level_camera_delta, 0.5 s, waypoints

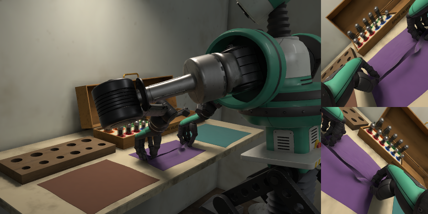R 118 413 1211, 1 100 -2, -84 2 54, 6, tips 15 38 122, 21 58 125, 4 60 124, -13 57 122, -28 59 109. L -22 414 1068, 4 100 3, 60 0 -80, 3, tips 15 -40 123, 22 -51 126, 4 -66 123, -12 -52 122, -28 -54 109. Base. Camera 1209, 0 21 98, 100 -2 0

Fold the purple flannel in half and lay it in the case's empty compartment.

R500500500500500500494t502513495i500492497m500495498r500498500l500498500 L500501500500500500497t505471485i496523489m500500500r500500500l500500500 B500500500
